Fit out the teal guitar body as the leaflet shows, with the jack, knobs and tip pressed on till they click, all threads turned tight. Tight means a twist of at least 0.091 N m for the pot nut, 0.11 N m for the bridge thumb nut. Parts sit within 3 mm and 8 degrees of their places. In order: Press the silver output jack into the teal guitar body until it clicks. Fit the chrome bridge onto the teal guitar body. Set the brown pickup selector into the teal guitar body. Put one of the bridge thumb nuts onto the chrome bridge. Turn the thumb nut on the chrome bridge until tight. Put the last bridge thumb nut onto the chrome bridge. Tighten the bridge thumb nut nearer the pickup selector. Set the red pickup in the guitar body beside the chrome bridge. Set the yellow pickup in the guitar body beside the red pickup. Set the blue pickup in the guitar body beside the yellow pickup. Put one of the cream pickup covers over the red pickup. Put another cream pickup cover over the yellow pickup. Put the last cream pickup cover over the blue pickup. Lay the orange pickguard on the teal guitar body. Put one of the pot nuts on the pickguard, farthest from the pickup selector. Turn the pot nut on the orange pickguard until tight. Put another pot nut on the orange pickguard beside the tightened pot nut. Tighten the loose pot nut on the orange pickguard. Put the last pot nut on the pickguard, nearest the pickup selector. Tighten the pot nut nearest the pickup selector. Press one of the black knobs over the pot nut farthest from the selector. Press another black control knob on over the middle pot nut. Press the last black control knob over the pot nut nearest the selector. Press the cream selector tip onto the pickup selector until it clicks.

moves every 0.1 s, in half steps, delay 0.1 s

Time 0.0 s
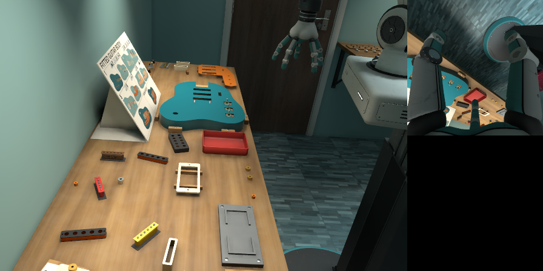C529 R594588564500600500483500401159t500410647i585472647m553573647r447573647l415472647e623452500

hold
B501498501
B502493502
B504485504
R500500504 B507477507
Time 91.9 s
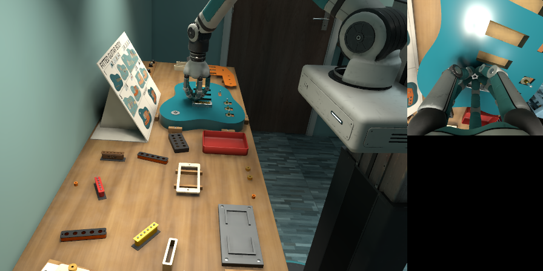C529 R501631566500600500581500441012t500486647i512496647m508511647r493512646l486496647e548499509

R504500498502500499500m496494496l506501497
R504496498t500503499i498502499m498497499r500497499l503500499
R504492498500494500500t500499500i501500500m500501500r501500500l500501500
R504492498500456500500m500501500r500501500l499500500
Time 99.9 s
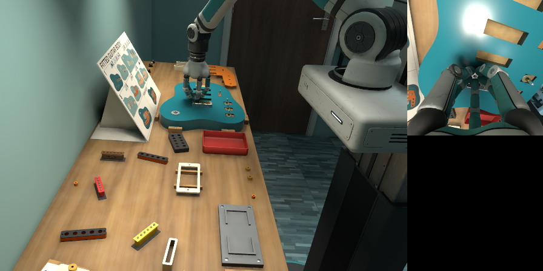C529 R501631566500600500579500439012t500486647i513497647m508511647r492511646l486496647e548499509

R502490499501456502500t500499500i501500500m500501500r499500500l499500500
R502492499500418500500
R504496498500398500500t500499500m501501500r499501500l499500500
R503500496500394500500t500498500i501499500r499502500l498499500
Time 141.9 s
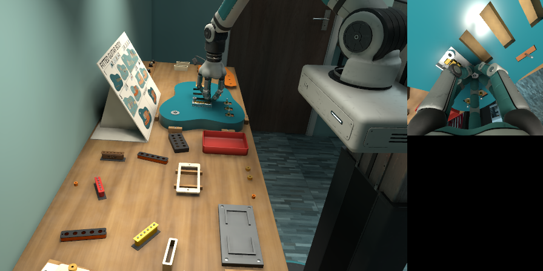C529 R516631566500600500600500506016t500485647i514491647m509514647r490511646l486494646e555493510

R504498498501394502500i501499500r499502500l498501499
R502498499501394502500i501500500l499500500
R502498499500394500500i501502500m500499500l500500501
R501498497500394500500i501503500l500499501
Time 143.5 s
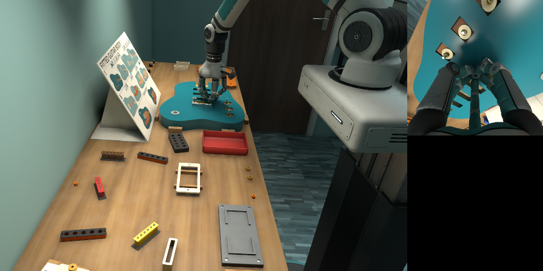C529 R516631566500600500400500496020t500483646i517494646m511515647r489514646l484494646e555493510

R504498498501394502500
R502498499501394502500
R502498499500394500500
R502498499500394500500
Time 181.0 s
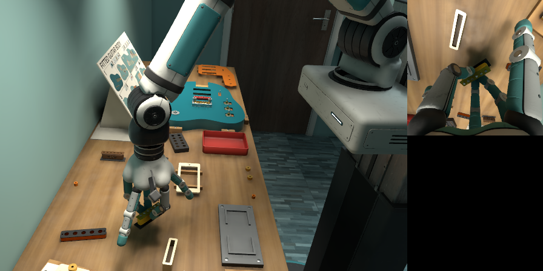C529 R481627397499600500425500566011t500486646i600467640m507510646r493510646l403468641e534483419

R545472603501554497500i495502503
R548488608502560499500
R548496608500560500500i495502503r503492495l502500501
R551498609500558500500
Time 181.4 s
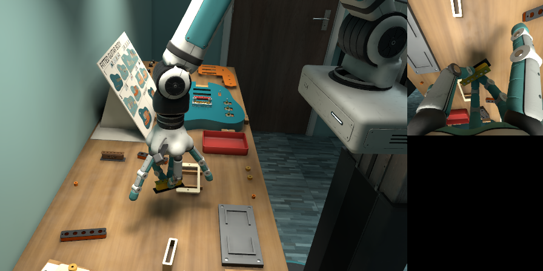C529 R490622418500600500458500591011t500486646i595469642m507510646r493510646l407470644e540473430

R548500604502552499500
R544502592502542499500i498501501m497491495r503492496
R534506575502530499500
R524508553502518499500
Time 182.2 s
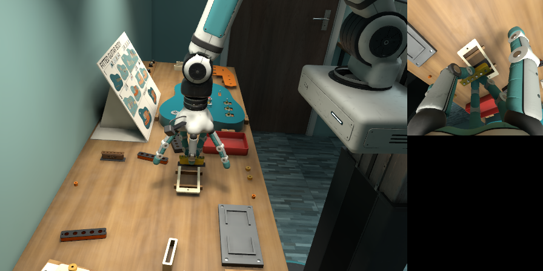C529 R502624445500600499499501600011t500486646i591470645m507510646r493510646l408470644e543468446

hold
B500498500
B499494500
Rr502491496 B498487500
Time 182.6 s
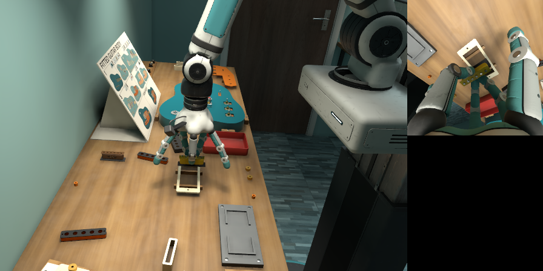C529 R502624445500600500498500600011t500486646i591470645m507510646r493510646l408470644e543468446

B497479500
R503498505500500500500 B496472500
B494466500
B493460500
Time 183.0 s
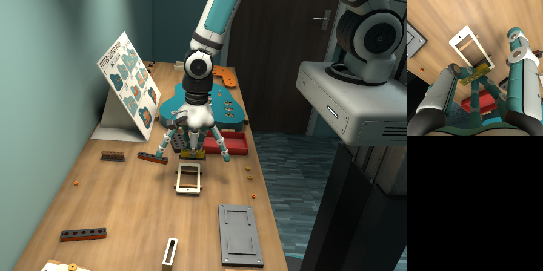C529 R502624455500600500498500600011t500485646i591470645m507510646r492510646l408470644e543468454

Rm498490495 B493454500
R501498502 B492449500
B491444500
B490440500
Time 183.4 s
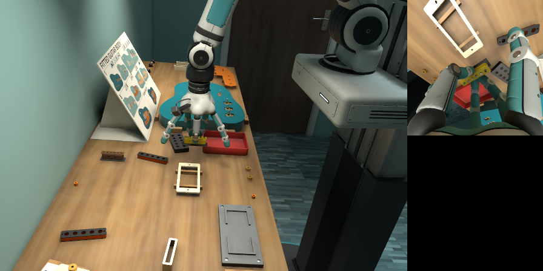C529 R504624475500600500498500600011t500485646i591470645m507510646r492510646l408470644e544468473

B490437499
B490434499
B489432500
B489430500
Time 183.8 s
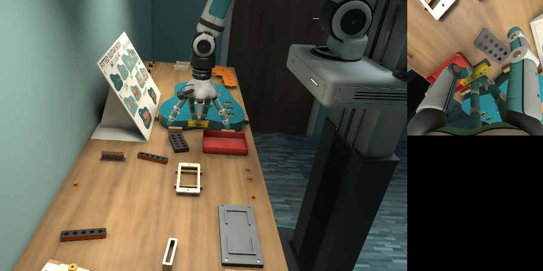C529 R505624503500600500498500600011t500485646i591470645m507510646r492510646l408470644e546468500

B489430500
B489431500
B489432500
B489433500
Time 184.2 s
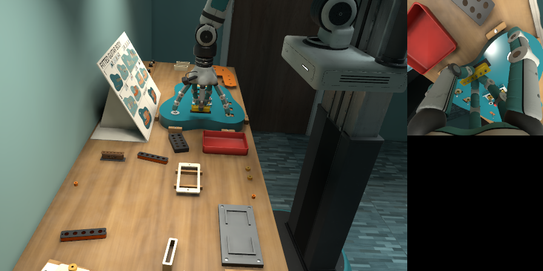C529 R507624533500600500498500600011t500485646i591470645m507510646r492510646l408470644e547468530

B490436500
B490439500
B491443499
Rt500512493m499491496r501491495 B492448499
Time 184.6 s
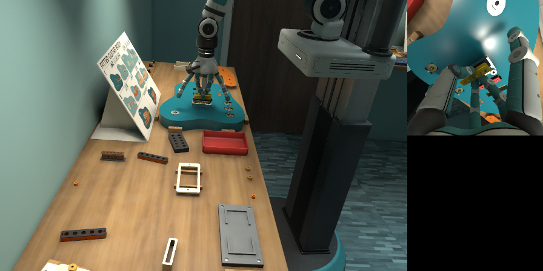C529 R508624560500600500498500600011t500485646i591470645m507510646r492510646l408470644e549468558

B493453500
B493458500
B494464500
B495471500
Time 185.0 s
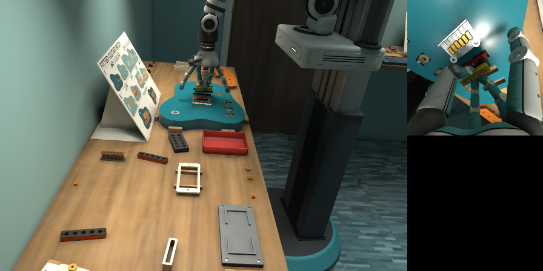C529 R510624582500600500499500600011t500485646i591470645m507510647r492510646l408470644e550468583

B496478500
B498485500
B499492500
hold
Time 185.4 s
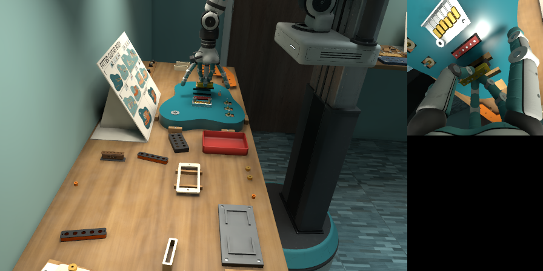C529 R510624589500600500499500600011t500485646i591470645m507510647r492510646l408470644e551468589

hold
hold
hold
hold
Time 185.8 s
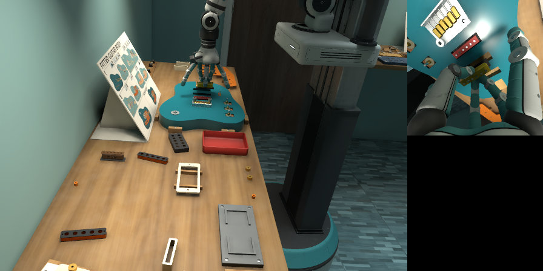C529 R510624588500600500499500600011t500485646i591470645m507510647r492510646l408470644e551468590

hold
hold
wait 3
R501500502497500499500t500513493r500491496
R499504503495500498500
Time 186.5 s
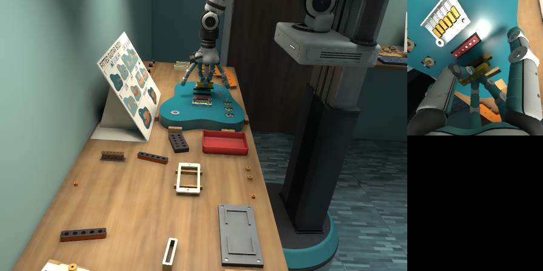C529 R510624588500600500499500600011t500485646i591470645m507510647r492510646l408470644e551468590

R497508506490500499500
R497510506489500497500
R496508505489500497500
R496508505489502497500
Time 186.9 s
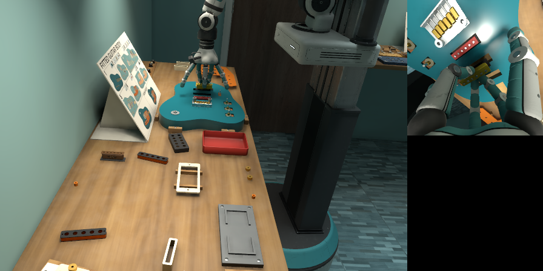C529 R509627589503600492499508600011t500485646i591470645m507510647r492510646l408470644e548471593

R497508504490502499500
R498508505490500499500
R498508505487500498500
R496510505490500499500
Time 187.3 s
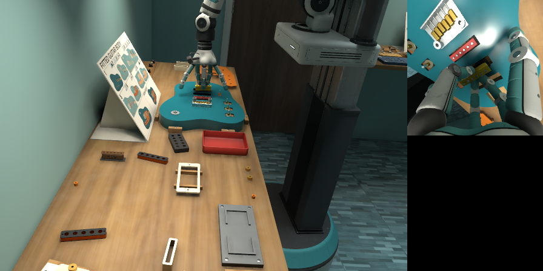C529 R508628589504599486499514599011t500485646i591470645m507510647r492510646l408470644e546472595

R497510504
R503508501
R503506501
R501502502
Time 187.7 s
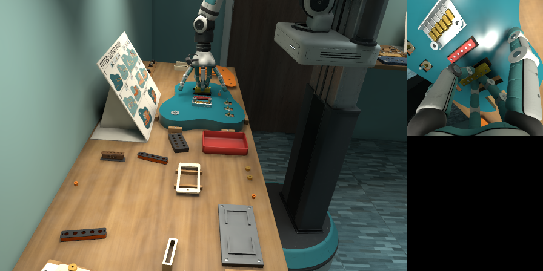C529 R508631590505598483500517598011t500485646i591470645m507510647r492510646l408470644e544475597

R497500506
R495500507m500490496r500492497
R497500506505500502500
R500502500515502506500
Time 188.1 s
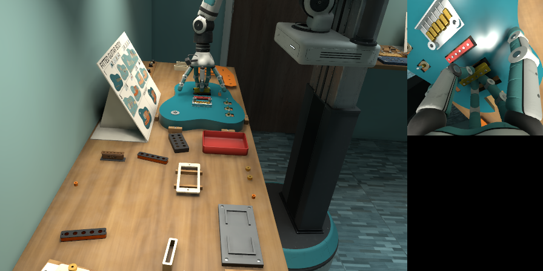C529 R507631590505599484499516599011t500485646i591470645m508510647r492510646l408470644e544475597

R502504495522502511500
R503506494525500512500
R505504493518500508500
R503504494
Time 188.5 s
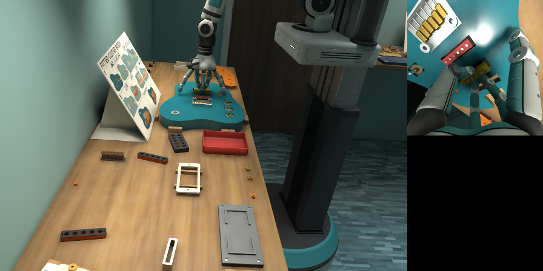C529 R508633589498600499500501600011t500485646i591470645m508510647r492510646l408470644e544474591

R504506498
hold
R503502501
hold
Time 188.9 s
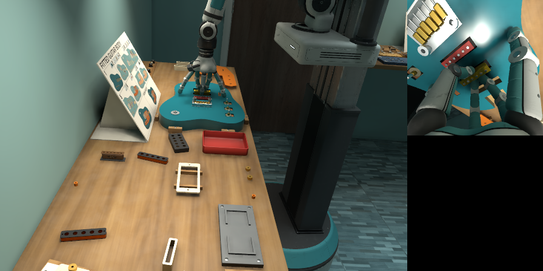C529 R508634589498600499500501600011t500485646i591470645m508510647r492510646l408470644e544475590

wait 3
R503498501
R504498500
hold
hold
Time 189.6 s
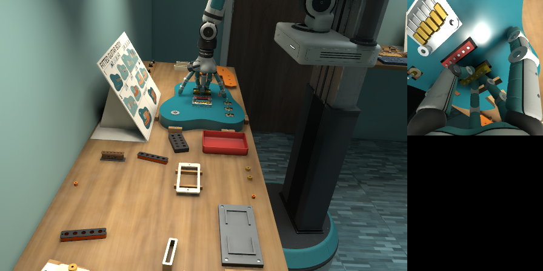C529 R508634589498600499500501600011t500485646i591470645m508510647r492510646l408470644e543475590

Rm498492496r501493497
Rt500506496m500496498r500496498
Rt500499500m501500500r499500500
hold
Rm501500500r499500500
Rt500500499m501501500r499501500
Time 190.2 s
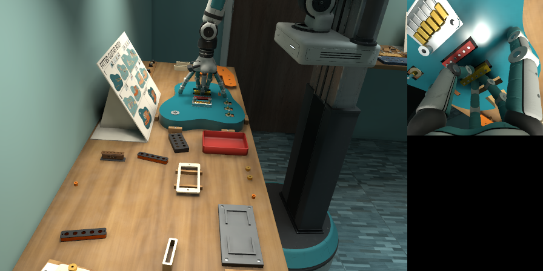C529 R508634589498600499500501600014t500483647i591470645m508511647r492511647l408470644e544475590

Rt500499500r498501500
Rt500495500i503499499m504505500r496505500l497499499
Rt500492499i512496493m507509499r495507499l489497493
Rt500493499i512496492r496506500l489497493
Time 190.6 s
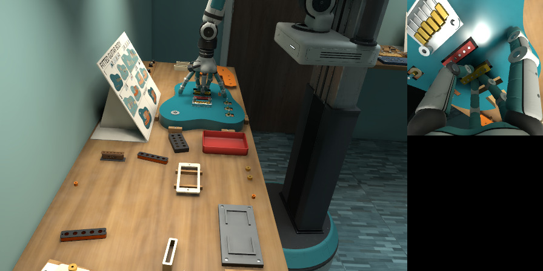C529 R508634589498600499500501600021t500480647i593470644m510514647r489514647l405469643e544475590

Rt500498500i510497493m503504500r498503500
Ri509497493l487496490
Ri510497492m499499500l490497492
R501488502t500501500m499499500
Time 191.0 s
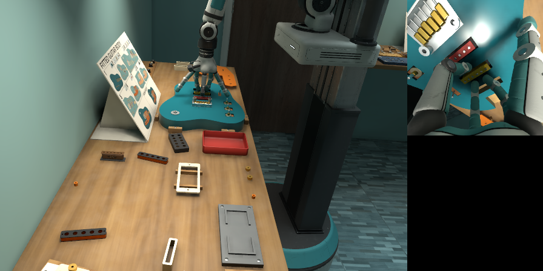C529 R508634589498600499500501600031t500476647i606465635m514519647r486518646l394466635e544475590

R499468503i505499496
R482452517496502500500i502499498l497499497
R452446538487504498500
R424458557476506497500
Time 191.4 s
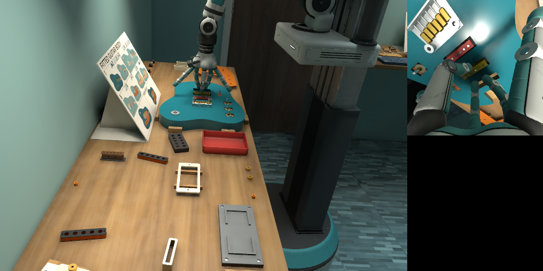C529 R507628590498600498500502600030t500477647i612464630m514519647r486518646l389464631e547471591

R406476570469508497500
R397490575466510496500
R394496574466510496500
R394498569473508497500
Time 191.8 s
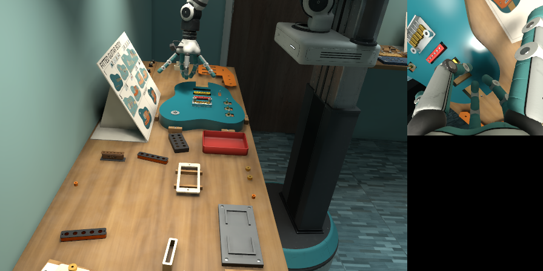C529 R488622602500598478506522597030t500477646i612463630m514519647r486518646l387464629e544477604

R394498565483504498500
R389498552491502500500
R383500537
R391518518
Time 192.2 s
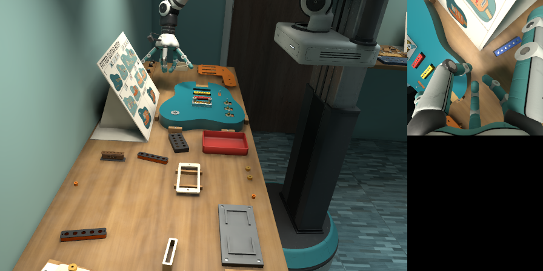C529 R464622615501593464511536593030t500477646i612463630m514519647r486518646l387464629e534493615

R412542505
R444554498
R474550498
R493532499
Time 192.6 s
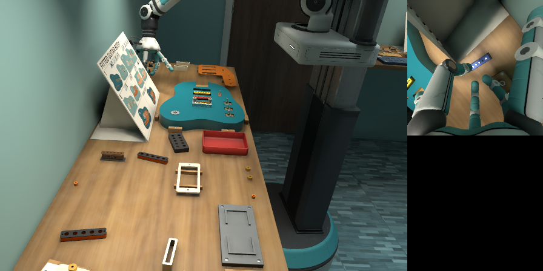C529 R445630618502593464511536593030t500477646i612463630m514519647r486518646l387464629e526514616

R500512500
hold
hold
hold
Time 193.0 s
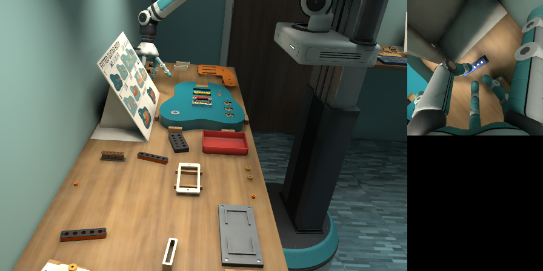C529 R444634618501593464511536593030t500477646i612463630m514519647r486518646l387464629e525518616

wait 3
R504508495
R505522493
R504530491
R504530491501498502500
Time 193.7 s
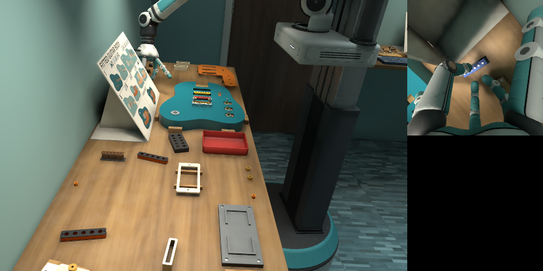C529 R444637617501593464511536593030t500477646i612463630m514519647r486518646l387464629e524520616

R504524491
R502516492
hold
R502502499
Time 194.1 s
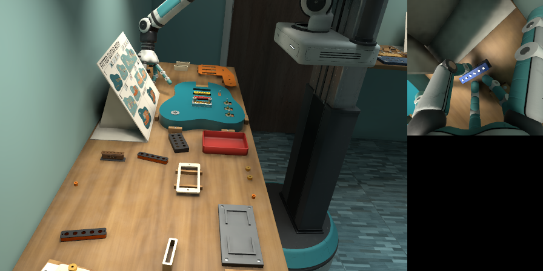C529 R445642615501593464510536593030t500477646i612463630m514519647r486518646l387464629e523523615

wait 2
Rt500503500m498497500r502498500
Rt500505500m497496500r503497500
Rt500505500m497496500r503497500
Rt500505500m497496500r503496500
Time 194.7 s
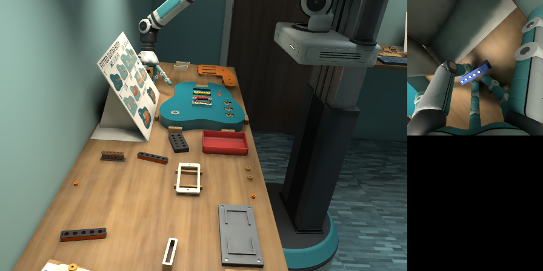C529 R445642615500593464510536593026t500479647i612463630m512517647r488517646l387464629e523523615

Rt500505500m497496500r503496500
Rt500505500m497496500r503496500
Rt500500499m500500499r503496500
Rt500504498m498497498r501498499l501500501
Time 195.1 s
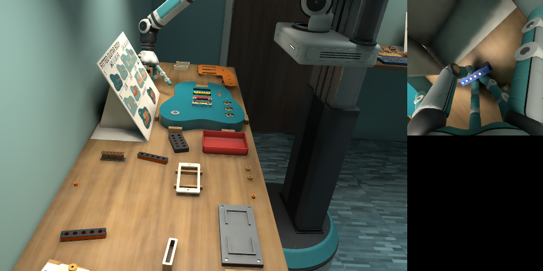C529 R445642615500593464510536593017t500484648i612463630m509513648r491513647l387464629e523523615

Rt500508495i498501501m496494496r503496496l504501504
Rt500513493i495502505m494492495r505493494l506502505
R503494501i493503506m495492495l506502505
R502488504i494502505r504493496l506502505
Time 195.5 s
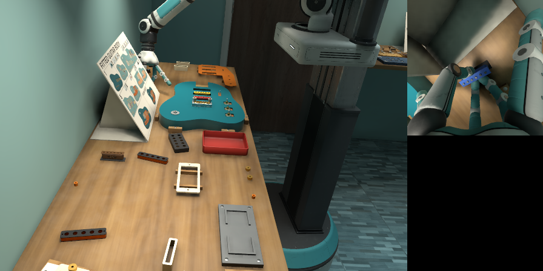C529 R445642615500593464510536593013t500486646i609464633m508512646r492512646l390464632e523523615

R501474511t500508496i494502504m496492496l506502505
R503456519i494502504l506502505
R509434525r504492496l506502504
R518414524502500499500i494502504
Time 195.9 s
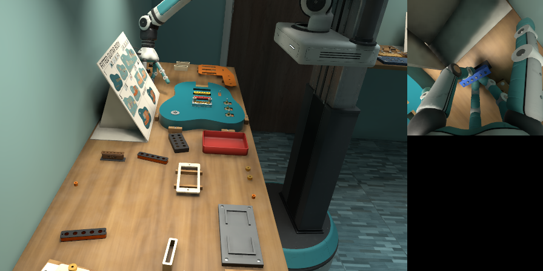C529 R445636618500593464509536593012t500486646i600468639m508512646r492512646l398467639e525516616

R538418520506498499500
R569440510510498501500t500509495i495502503r503493496l504501502
R594466501513496502500l505502503
R602482494514494501500
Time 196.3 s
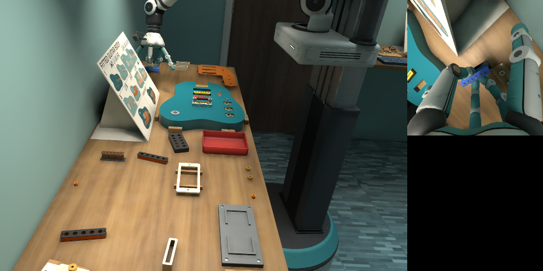C529 R455622622500595469508531595012t500486646i595469643m508511646r492511646l403469641e533496616

R603494492518494499500i498500501l504501502
R604498491518494499500
R604498486518494499500
R603498480518494499500l503501501
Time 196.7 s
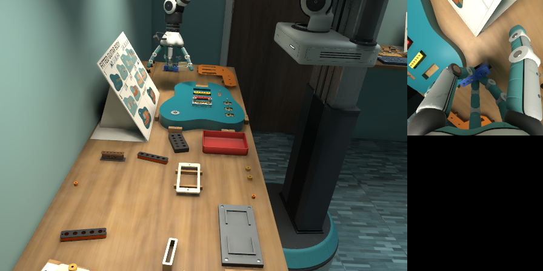C529 R474621621500598480505520598012t500486646i593470644m508511646r492511646l408470644e540484613

R600498470518494499500
R595498462518496499500
R589500449516496500500
R579502441513496500500
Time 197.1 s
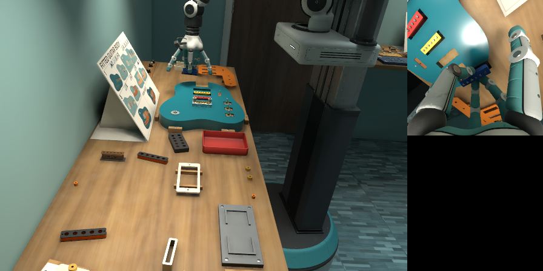C529 R498621614500600494501506600012t500486646i592470644m508511646r492511646l411471645e550470604

R562508446509496500500
R541516462504498500500
R523518480502500499500
Rm497492495r503492495
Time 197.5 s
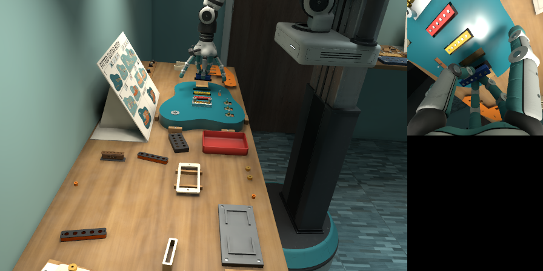C529 R509624604499600500498500600012t500486646i592470644m508511646r492511646l411471645e551468598

hold
hold
hold
hold
